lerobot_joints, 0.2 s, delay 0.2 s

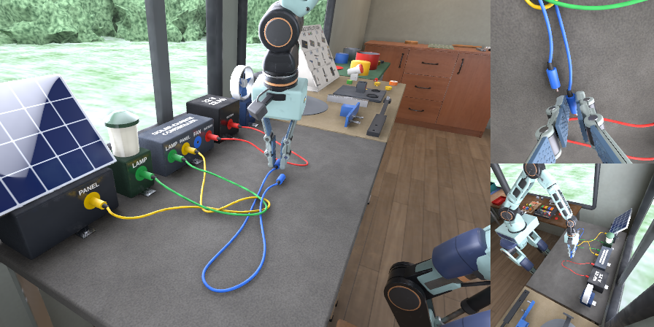R joints -31 42 -22 112 0 29 93, 484 35 40, 4 -24 -97, 98 19 0, 12. Torso joints 333. Base. Camera 261 608 338, 42 -79 -46, -87 -48 3
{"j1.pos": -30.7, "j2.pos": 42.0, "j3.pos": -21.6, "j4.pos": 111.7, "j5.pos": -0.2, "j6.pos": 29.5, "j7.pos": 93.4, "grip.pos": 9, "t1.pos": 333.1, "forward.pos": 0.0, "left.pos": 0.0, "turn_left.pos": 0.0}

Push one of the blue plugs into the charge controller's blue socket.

{"j1.pos": -24.4, "j2.pos": 34.6, "j3.pos": -14.6, "j4.pos": 111.7, "j5.pos": -9.1, "j6.pos": 28.7, "j7.pos": 69.7, "grip.pos": 5, "t1.pos": 333.1, "forward.pos": -0.1, "left.pos": 0.0, "turn_left.pos": 0.0}
